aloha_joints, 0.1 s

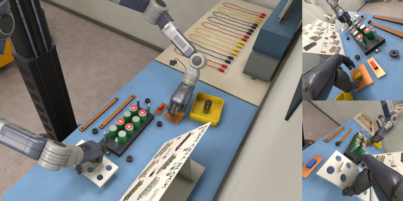R joints 69 48 -88 78 85 -76 -82, 428 -238 64, 0 0 -100, 6 100 0, 89, tips 15 -4 125, 24 100 125, 6 100 125, -10 40 59, -21 40 53. L joints 33 63 -91 43 112 -66 -93, 554 176 52, 1 -1 -100, 1 100 -1, 42, tips 15 -18 124, 24 -75 126, 6 -76 125, -10 -40 66, -21 -40 59. Torso joints 722. Base. Camera 830 -519 889, -34 59 -73, 83 55 5
[0.580, 1.105, -1.594, 0.747, 1.958, -1.156, -1.630, 0.44, 0.015, -0.018, 0.124, 0.024, -0.075, 0.126, 0.006, -0.076, 0.125, -0.010, -0.040, 0.066, -0.021, -0.040, 0.059, 1.198, 0.843, -1.539, 1.369, 1.490, -1.326, -1.428, 0.92, 0.015, -0.004, 0.125, 0.024, 0.100, 0.125, 0.006, 0.100, 0.125, -0.010, 0.040, 0.059, -0.021, 0.040, 0.053, 0.722, 0.000, 0.000, 0.000]

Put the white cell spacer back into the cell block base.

[0.581, 1.105, -1.594, 0.748, 1.958, -1.156, -1.629, 0.44, 0.015, -0.018, 0.124, 0.024, -0.075, 0.126, 0.006, -0.076, 0.125, -0.010, -0.040, 0.066, -0.021, -0.040, 0.059, 1.246, 0.849, -1.531, 1.588, 1.408, -1.281, -1.082, 0.77, 0.016, 0.021, 0.125, 0.023, 0.087, 0.127, 0.006, 0.089, 0.126, -0.010, 0.041, 0.058, -0.021, 0.040, 0.052, 0.721, 0.000, 0.000, 0.000]
